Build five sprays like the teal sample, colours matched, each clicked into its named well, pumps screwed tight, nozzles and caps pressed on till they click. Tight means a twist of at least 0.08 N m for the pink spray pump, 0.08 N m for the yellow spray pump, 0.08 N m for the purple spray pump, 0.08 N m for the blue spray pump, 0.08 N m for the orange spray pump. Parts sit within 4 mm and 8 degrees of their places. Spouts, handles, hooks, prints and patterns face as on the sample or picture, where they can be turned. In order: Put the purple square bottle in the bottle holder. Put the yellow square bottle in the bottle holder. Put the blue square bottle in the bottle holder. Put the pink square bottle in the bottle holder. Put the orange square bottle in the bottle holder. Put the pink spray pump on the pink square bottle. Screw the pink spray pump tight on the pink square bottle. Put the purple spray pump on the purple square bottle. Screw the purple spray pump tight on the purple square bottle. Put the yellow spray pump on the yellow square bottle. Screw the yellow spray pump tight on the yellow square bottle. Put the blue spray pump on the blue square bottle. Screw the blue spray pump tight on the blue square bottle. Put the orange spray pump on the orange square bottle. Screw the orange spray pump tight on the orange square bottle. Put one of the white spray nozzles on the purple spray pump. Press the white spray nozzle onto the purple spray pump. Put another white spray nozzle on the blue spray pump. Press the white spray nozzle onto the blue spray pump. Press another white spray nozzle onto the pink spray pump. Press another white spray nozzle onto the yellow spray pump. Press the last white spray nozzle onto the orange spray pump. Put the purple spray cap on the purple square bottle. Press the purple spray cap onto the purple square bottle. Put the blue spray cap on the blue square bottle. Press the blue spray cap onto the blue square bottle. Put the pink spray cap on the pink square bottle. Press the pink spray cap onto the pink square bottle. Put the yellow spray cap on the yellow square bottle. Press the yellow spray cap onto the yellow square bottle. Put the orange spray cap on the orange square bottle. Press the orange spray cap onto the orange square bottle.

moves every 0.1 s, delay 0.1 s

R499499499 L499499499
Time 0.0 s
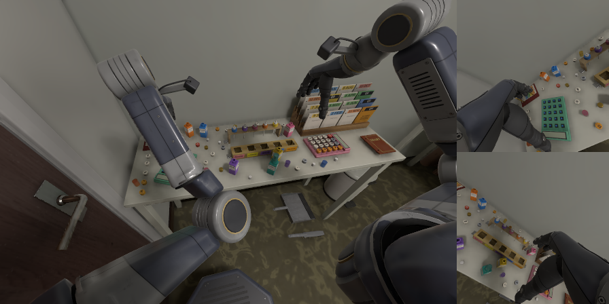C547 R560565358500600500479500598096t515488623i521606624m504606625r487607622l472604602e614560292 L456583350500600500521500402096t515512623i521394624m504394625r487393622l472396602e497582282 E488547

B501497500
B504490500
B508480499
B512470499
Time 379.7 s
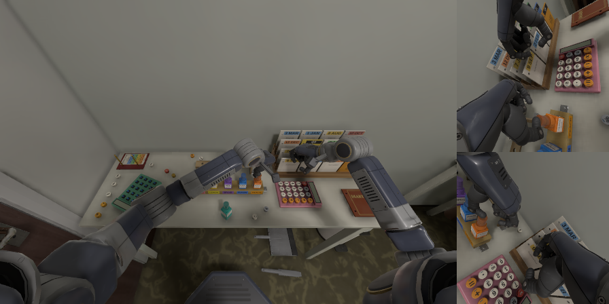C548 R571636352500600500457500590015t518525607i517567608m507544574r490541566l479539560e608608260 L536644351494599509423501436017t518476610i517432607m506456574r490460566l478461560e450610298 E500548

L498499498501500499500t500501500
Lt500500499
Lt500499498
L499499499t499503497i499496500
L499495499t499505498i499493500
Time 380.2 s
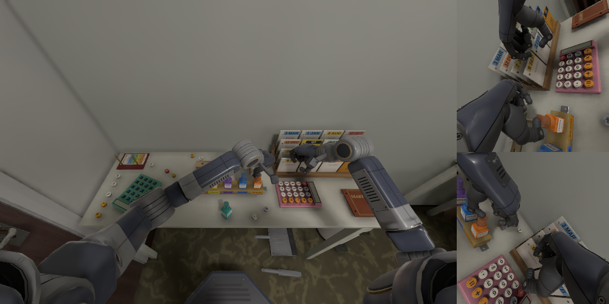C548 R571635352500600500457500590015t518525607i517567608m507544574r490541566l479539560e608609260 L535644351495599510423503436017t518476609i517432607m506456574r490460566l478461560e449611297 E500548

L496490499t498505498i499494500
L480486499t499502499e485499501
L461485500499500499500
L451489500498500499500
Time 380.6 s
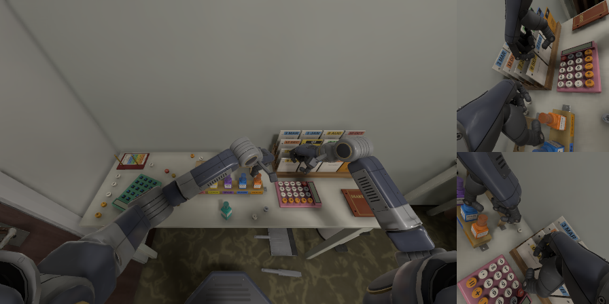C548 R571635352500600500457500590015t518525607i517567608m507544574r490541566l479539560e608609260 L534641351495599510423503436025t517481607i516426608m506456574r490460566l478461560e446611297 E500548

L449493500
L449496500498500500500
L450497500
L450498500498500499500e474506481
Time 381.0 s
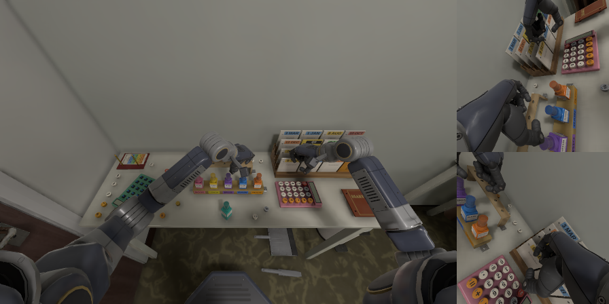C548 R571635352500600500457500590015t518525607i517567608m507544574r490541566l479539560e608608260 L511636351497600508423502436025t516480607i516426608m506456574r490460566l478461560e433615290 E500548

L449498500e475504481
L449498500499500500500e478504482
L449498499498500500500
L449499500
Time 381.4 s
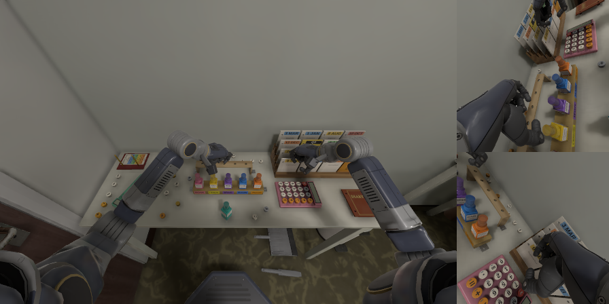C548 R571636352500600500457500590015t518525607i517567608m507544574r490541566l479539560e608609260 L489636351498600506423502436025t516480607i516426608m506456574r490460566l478461560e422618281 E500548

L449499500499500500500
L450499500498500500500
L450499500498500499500
L449499500e484496490
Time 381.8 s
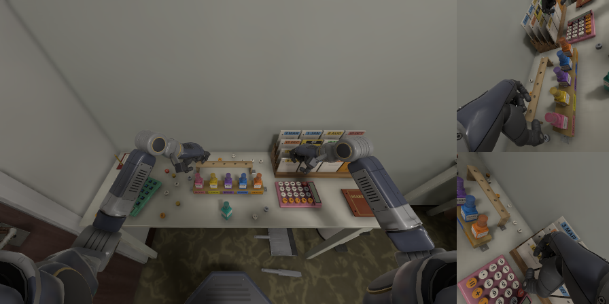C548 R571635352500600500457500590015t518525607i517567608m507544574r490541566l479539560e608609260 L466635351499600504423501436025t516480607i516426608m506456574r490460566l478461560e415620274 E500548

L449500500499500500500e483494492
L450500500498500500500
L451500500
L459499500499500500500
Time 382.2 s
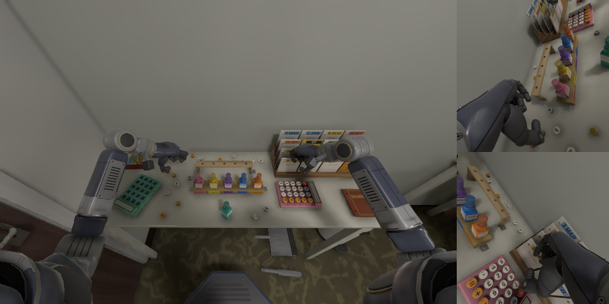C548 R571635352500600500457500590015t518525607i517567608m507544574r490541566l479539560e609608260 L444635352500600501423501436025t516480607i516426608m506456574r490460566l478461560e409618269 E500548

L470499500499500500500
L485499499
L495499499
L500499499500500500500
